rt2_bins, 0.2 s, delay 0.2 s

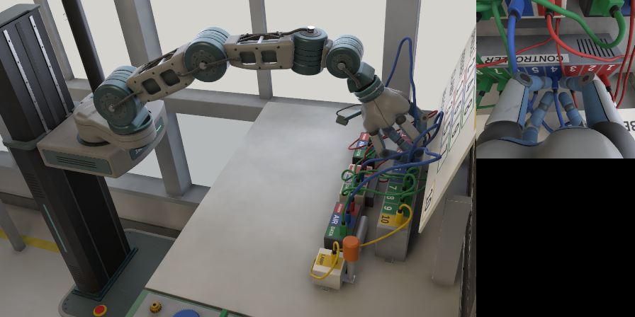R 889 19 978, 57 3 -82, 58 69 43, 25, tips 0 -23 157, 22 0 157, 0 21 156, -16 0 155. Base. Camera 938 -900 1634, -37 72 -59, 92 38 -12

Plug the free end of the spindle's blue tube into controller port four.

0 122 128 138 128 128 128 190 128 127 128 127 128 128 128 128 128 126 128 128 128 128 128
